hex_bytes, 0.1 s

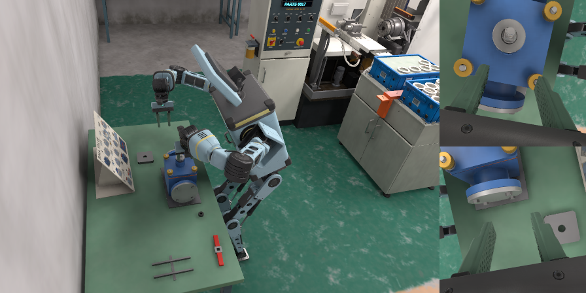R -215 1086 1497, 12 91 -39, -96 1 -27, 43. L -85 1105 1265, -10 93 35, 97 1 26, 55. Base. Camera 1357, 5 63 78, 100 -8 0

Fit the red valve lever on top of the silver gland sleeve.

8008008008008008009CD6D083F8257FB7BD80A907800800800
